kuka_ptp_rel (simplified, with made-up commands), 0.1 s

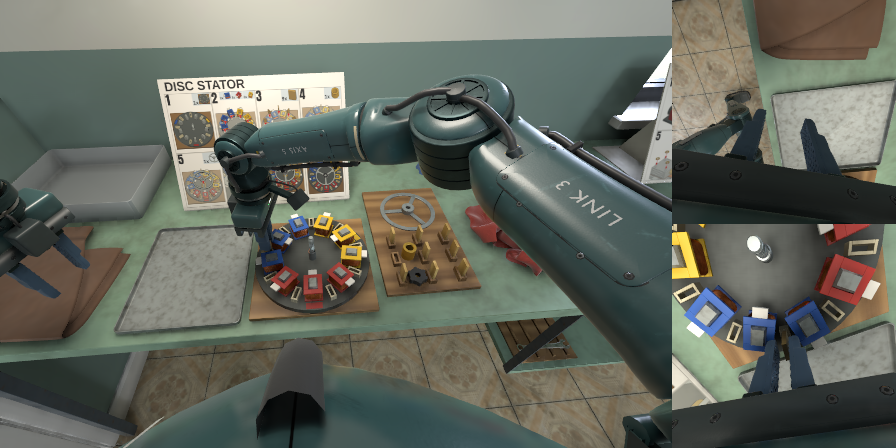R joints 94 -10 -115 56 -72 71 -16, 501 90 67, 0 0 -100, -98 20 0, 13. L joints 91 77 -91 114 -90 90 -75, 393 364 148, 1 0 -100, 93 -37 1, 41. Torso joints 379. Base. Camera 109 -9 508, 69 -7 -72, -11 -99 0

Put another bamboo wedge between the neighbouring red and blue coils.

R: PTP_REL {A1 -0.02, A2 -0.01, A3 -0.01, A4 -0.05, A5 0.02, A6 0.00, A7 -0.04}
R: GRIP(18.7)
